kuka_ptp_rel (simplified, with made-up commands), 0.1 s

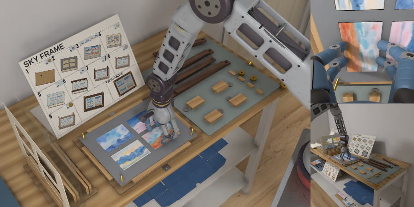R joints 6 58 104 0 18 14, 715 -53 836, 0 0 -100, 94 -34 0, 55, tips 18 -36 146, 18 36 147, -18 36 147, -18 -38 147. Torso joints 560. Base. Camera 273 751 1919, 35 -60 -72, -86 -50 0

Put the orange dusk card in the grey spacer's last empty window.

GRIP(64.3)
SET_thumb({thumb_x 0.0, thumb_y -3.0, thumb_z -0.3})
SET_index({index_x 0.0, index_y 4.5, index_z 0.5})
SET_middle({middle_x 0.0, middle_y 4.0, middle_z 0.5})
SET_ring({ring_x 0.0, ring_y -4.0, ring_z 0.5})
